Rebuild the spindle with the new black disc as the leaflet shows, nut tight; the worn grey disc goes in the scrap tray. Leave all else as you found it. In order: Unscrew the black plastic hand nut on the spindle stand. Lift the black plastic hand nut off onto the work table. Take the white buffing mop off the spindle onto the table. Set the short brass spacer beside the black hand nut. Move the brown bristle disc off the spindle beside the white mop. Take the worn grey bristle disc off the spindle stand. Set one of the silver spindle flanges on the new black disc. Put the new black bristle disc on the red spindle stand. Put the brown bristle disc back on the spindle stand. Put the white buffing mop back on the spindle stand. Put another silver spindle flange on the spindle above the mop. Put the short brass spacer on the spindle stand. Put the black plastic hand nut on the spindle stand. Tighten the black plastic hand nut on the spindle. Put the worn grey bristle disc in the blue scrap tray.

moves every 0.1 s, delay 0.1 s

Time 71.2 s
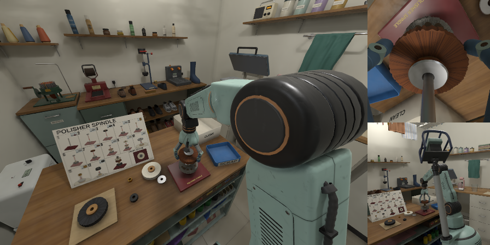C533 R506614359500600500422500563100t500442647i550529646m449529646e533517283

R500499500t500514499i479488498m520488498
R500494500t500530495i459477489m539477490
R500486500t500542489i447470478m552470479
R500474500
R500466500i449471479
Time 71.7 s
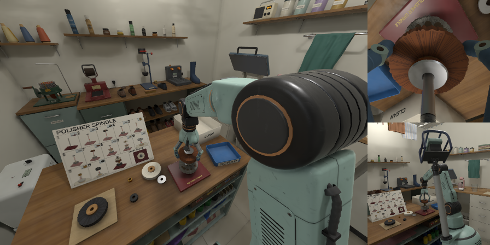C533 R506611358500600500422500563095t500444646i547527646m451528646e533517282

R500461500
R500460500t500540490
R500461501
R500464501
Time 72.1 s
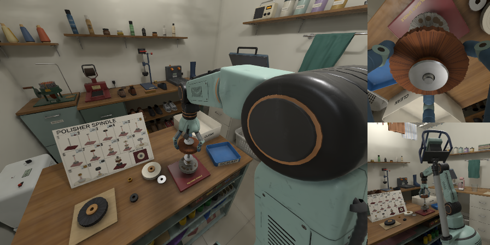C533 R506595358500600501422500563094t500445646i547528646m452528646e535515278

R497469500
R491474500500499500500
R476485502500497500500
R461496503500495500500
